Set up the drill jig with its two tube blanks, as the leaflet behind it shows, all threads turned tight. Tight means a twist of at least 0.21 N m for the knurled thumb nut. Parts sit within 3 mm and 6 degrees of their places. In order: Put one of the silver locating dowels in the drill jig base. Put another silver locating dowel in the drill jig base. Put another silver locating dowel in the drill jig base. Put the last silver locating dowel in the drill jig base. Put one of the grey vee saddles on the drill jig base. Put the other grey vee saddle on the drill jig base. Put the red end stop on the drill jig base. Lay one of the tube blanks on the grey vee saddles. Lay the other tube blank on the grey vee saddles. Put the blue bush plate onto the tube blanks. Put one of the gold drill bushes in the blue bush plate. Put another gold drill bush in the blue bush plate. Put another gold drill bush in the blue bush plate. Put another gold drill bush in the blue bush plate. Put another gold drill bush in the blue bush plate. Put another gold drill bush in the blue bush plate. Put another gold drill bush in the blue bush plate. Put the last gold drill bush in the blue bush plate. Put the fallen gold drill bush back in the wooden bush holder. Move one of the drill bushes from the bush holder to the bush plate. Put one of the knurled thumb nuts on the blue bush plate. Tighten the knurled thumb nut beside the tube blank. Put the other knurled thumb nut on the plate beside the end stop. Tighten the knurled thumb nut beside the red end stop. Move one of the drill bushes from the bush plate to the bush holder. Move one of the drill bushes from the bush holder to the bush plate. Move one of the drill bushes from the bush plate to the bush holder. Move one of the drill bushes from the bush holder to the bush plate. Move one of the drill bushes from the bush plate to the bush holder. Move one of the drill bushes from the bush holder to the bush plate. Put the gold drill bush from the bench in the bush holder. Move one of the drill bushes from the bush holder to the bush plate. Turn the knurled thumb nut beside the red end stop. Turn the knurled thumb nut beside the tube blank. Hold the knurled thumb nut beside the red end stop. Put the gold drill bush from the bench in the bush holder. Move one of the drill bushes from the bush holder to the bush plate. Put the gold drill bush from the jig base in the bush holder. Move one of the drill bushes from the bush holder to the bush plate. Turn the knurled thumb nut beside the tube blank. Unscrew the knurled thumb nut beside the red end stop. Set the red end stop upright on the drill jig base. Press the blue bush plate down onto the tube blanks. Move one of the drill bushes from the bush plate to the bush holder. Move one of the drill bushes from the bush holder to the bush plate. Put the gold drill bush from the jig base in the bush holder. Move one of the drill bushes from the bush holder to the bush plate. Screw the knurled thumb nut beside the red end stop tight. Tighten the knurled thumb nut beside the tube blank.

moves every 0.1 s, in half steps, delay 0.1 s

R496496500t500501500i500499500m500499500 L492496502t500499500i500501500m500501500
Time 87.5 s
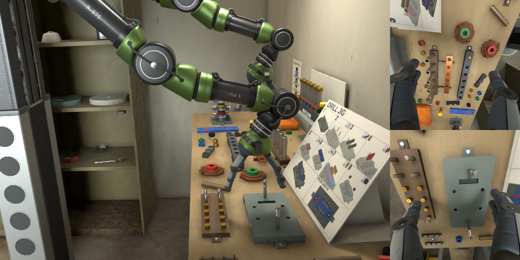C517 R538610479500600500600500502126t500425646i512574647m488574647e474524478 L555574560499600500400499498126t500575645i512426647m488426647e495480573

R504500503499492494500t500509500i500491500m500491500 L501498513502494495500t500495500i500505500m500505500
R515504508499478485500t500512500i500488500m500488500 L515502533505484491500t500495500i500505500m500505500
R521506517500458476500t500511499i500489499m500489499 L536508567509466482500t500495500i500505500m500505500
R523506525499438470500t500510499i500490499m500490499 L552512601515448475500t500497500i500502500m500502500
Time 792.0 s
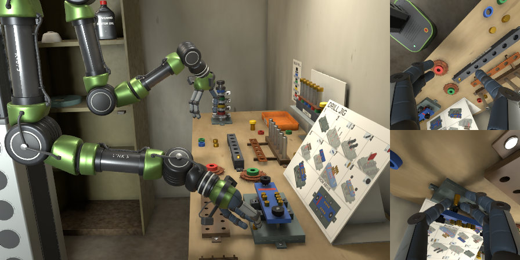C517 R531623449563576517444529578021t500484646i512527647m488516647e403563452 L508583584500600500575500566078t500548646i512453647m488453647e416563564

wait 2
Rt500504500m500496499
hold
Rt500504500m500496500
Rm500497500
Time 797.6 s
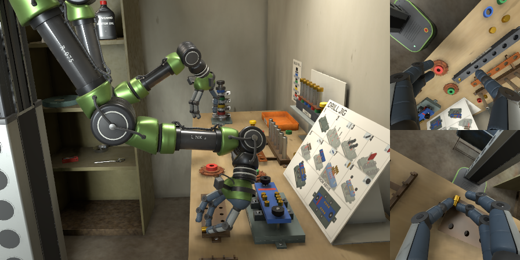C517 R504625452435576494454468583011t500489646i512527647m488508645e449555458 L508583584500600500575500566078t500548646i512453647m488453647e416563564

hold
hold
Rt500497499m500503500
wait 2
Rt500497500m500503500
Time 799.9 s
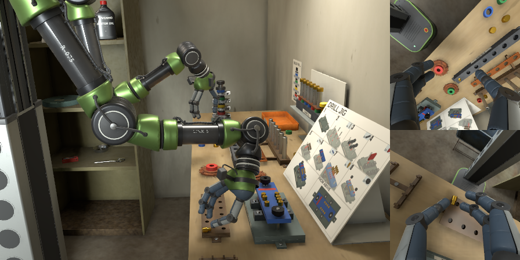C517 R506619452435576494454468583023t500481646i512527647m488516646e450555458 L508583584500600500575500566078t500548646i512453647m488453647e416563564

R506486493509510491500i500495500m500502501
R516472486518522483500i500494500
R528456480529534468500i500494500m500501500
R535446477537544461500i500494500
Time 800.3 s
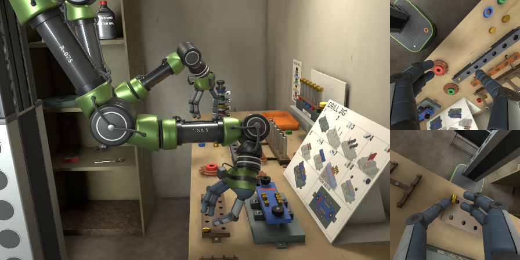C517 R507617451439579501457466584022t500481646i512523647m488517647e449555457 L508584585500600500575500566078t500548646i512453647m488453647e416563564

R543440480540550453500i500495500
R549440488540554448500
R550456507538556445500
R545474530536558441500
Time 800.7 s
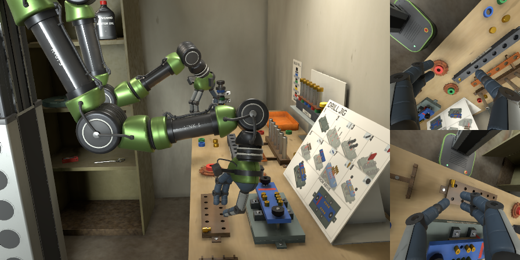C517 R515609449465588531470458586019t500481646i512518647m488517646e444557451 L508583584500600500575500566078t500548646i512453647m488453647e416563564

R528502551534558440500
R507522563531558439500
R479536563528558438500
R456538556527558434500
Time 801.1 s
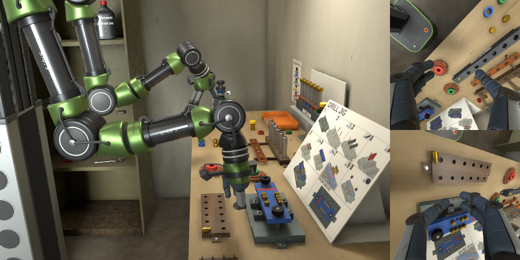C517 R521609457506586551482451585019t500481646i512517647m488517646e431561451 L508584584500600500575500566078t500548646i512453647m488453647e416563564

R434528533523558432500
R420516509520558431500
R417502479516558431500
R421498460514556431500
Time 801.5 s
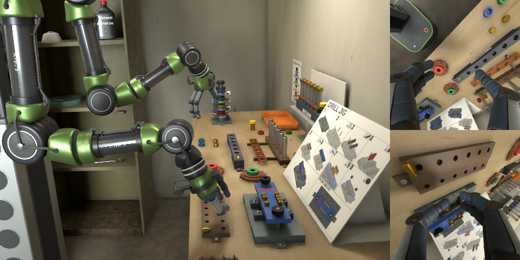C517 R513614462550570551490446584019t500481646i512517647m488517646e401563453 L508583584500600500575500566078t500548646i512453647m488453647e416563564

R430502451509554434500
R439514451506550438500
R452526463502544444500
R462534476503538450500
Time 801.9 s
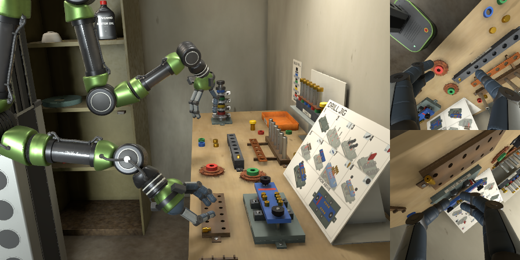C517 R503614454582546533496446584019t500481646i512517647m488517646e376556454 L508583584500600500575500566078t500548646i512453647m488453647e416563564

R474536488502528462500
R482534495502520471500
R492524497500512480500
hold
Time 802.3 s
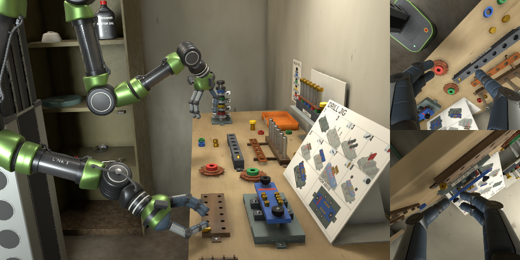C517 R500619452593529521498446584019t500481646i512517647m488517646e371554449 L508583584500600500575500566078t500548646i512453647m488453647e416563564

hold
R497500499
hold
hold
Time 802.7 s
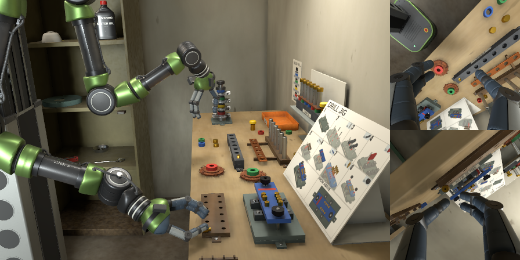C517 R499621451595525518498446584019t500481646i512517647m488517646e372554448 L508583584500600500575500566078t500548646i512453647m488453647e416563564

R497510499
R497520499
R499528498502498499500
R499530498
R499524498
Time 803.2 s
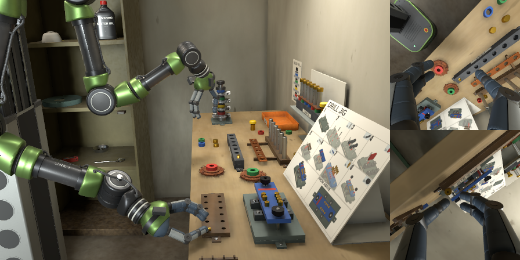C517 R499623451595525518498446584019t500481646i512517647m488517646e372555448 L508583584500600500575500566078t500548646i512453647m488453647e416563564

R497518499
hold
hold
hold
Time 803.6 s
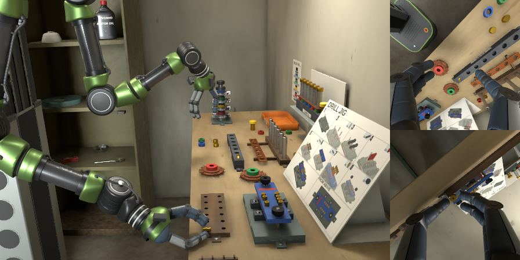C517 R499626451595524519497446584019t500481646i512517647m488517646e374556449 L508583584500600500575500566078t500548646i512453647m488453647e416563564

hold
Rt500504500i500495500m500496500
Rt500505500i500494500
Rt500505500i500494500m500495500
Rt500505500i500494499m500495500
